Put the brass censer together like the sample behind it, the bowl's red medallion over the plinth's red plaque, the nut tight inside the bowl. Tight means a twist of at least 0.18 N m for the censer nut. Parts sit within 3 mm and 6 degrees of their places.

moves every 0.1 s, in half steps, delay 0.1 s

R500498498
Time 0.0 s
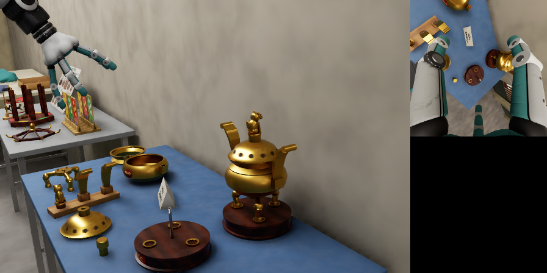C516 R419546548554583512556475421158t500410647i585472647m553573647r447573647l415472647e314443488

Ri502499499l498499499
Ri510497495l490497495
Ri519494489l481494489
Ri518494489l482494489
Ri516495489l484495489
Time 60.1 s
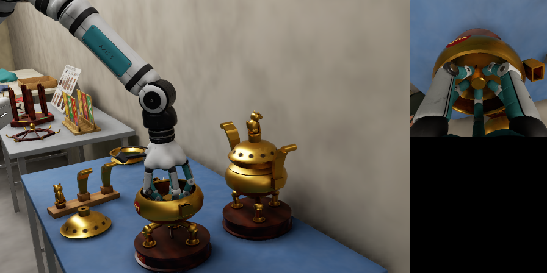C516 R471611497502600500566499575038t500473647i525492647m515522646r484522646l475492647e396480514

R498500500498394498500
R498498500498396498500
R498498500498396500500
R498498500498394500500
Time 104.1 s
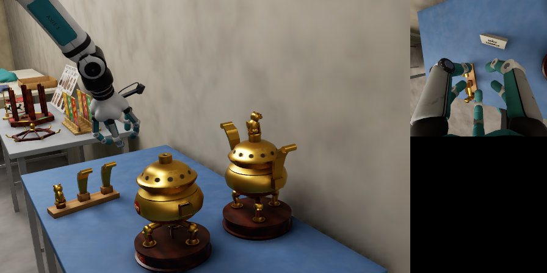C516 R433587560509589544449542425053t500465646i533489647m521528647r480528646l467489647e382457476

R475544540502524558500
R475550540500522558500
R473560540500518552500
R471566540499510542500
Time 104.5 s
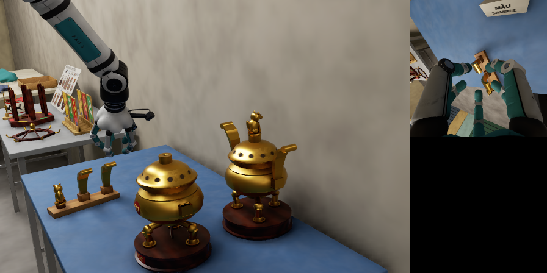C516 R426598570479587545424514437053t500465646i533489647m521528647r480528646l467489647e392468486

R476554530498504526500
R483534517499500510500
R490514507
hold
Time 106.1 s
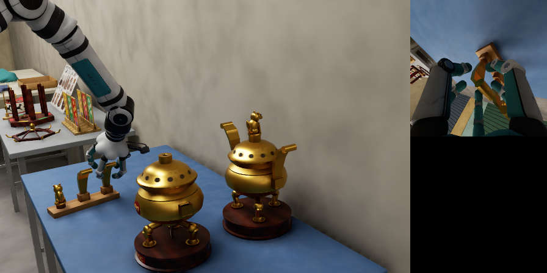C516 R415620584465583544421499438053t500465646i533489647m521528647r480528646l467489647e398490502

Rt500501500i498501500m499499500r501499500l502501500
Rt500505500i495502500m497496500r503496500l505502500
Rl505502500
Rt500505500i495502500m497496500r503496500l505502500
Rt500505500i495502500m497496500r503496500l506502500
Rt500505500i495502500m497496500r503496500l506501500
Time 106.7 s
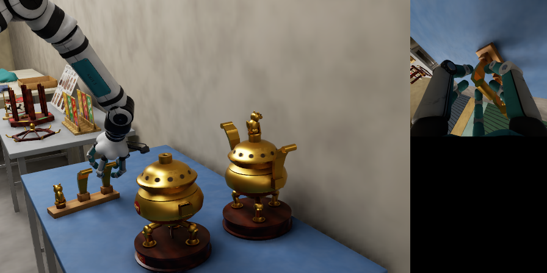C516 R415620584465583544421500438043t500471646i528491647m518524647r483524646l472491647e398490502

Rt500505500i495502500m497496500r503496500l506501500
Rt500505500i495502500m497496500r503496500l506502500
Rt500505500i495502500m497496500r503496500l506502500
Rt500499500i494502500m497496500r503496500l506502500
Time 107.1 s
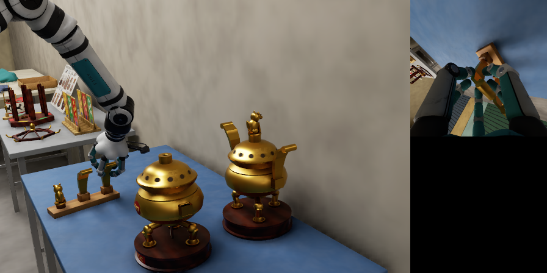C516 R415620584465583544421500438033t500476647i523493647m515520647r485520647l479493647e398490502

R498498498t500498500i494501500m496496500r503496500l506502500
Ri494502500m496495500r503496500l506502500
Ri494502500m496495500r503496500l506502500
Ri494502499m499499499r500500499l507502499
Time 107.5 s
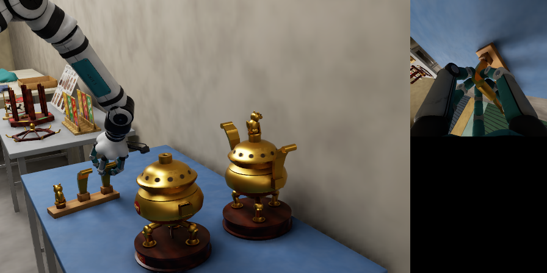C516 R415620584465583544421500438025t500476647i516495647m511515647r488515647l486495648e398490502

Ri494502499r500501499l507502499
Ri494502499m500501499l503501499
Rt500501500i498500500m498499500r501500500
Rt500506498i493502496m494493496r505494497l509503495
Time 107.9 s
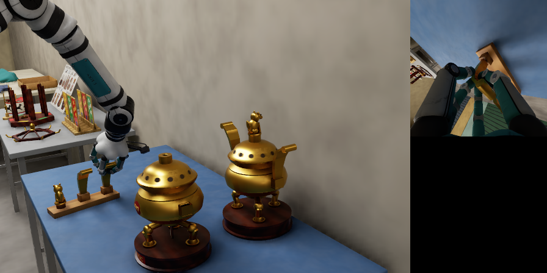C516 R415620584465583544421500438026t500476647i511497647m511515647r488515646l489497648e398490502

Rt500510495i487504491m490488492r509489493l516505490
Rm491489492
R498496498m492491494r507493495
R498490498t500506497i488502492m492492494l515502490
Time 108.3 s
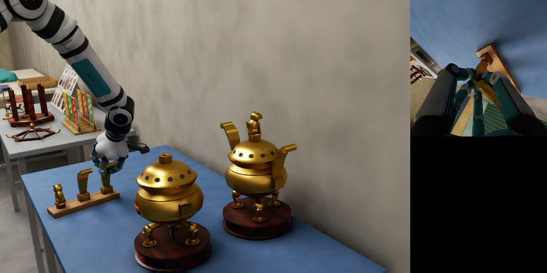C516 R415620584465583544421499438018t500479645i510498646m510511646r490512645l490498647e398490502

R498480498
R500466498t500507497i486502491m490492493r507494495l516502490
R500460496t500508496i485502490m489490492r508492494l518502489
R500464496t500509495i483503489m488489491r509491493l520503488
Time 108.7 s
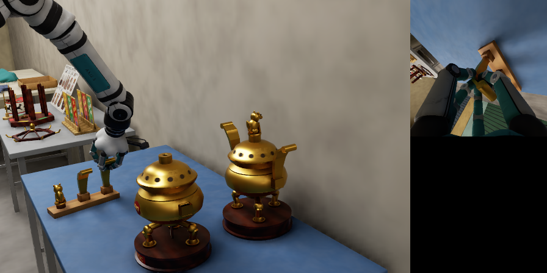C516 R415614584465583544421500438018t500479645i510498646m510511646r490511645l491498647e397486501

R498474498t500510495i482503488r510491492l520503487
R498486498i483503489l520502487
Rm487489491r510491493
hold
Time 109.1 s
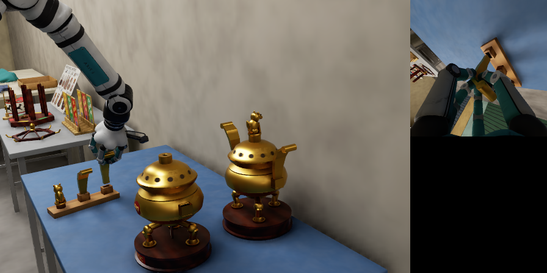C516 R415611584465583544421500438017t500479645i510498646m510511646r490511644l491498647e396485500

hold
R501486490502500498500t500515491i475505482m483483484r515486487l528504479
R505474478502496496500t500517490i473505479m481481482r516484485l530505477
R511466455501482490500i472505479l531504476
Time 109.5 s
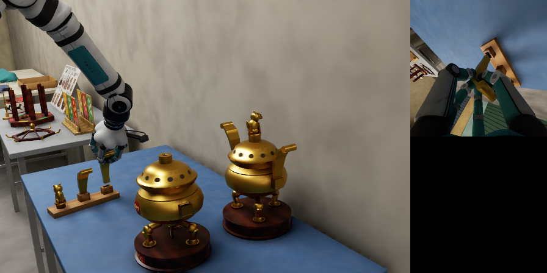C516 R416610583466583545421501438016t500479645i509498646m510510645r491511644l491498646e396484499

R518464439503466482500m481482482r516484485l530504477
R520468441503454478500t500517490i473505480
R519476451502446476500
R515480457502444476500
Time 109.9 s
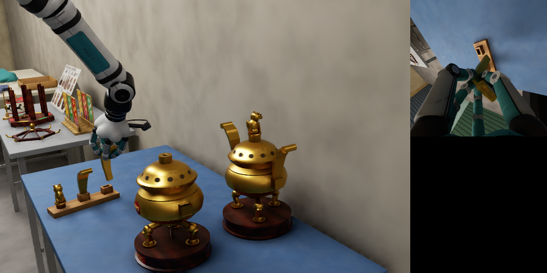C516 R420603571466587537442512419016t500480645i509498645m510510645r491510644l491498646e396477493

R515480461502442476500i473504480r517485485l531503476
R515480461500442476500
R515480461501442478500
R516480463501442480500
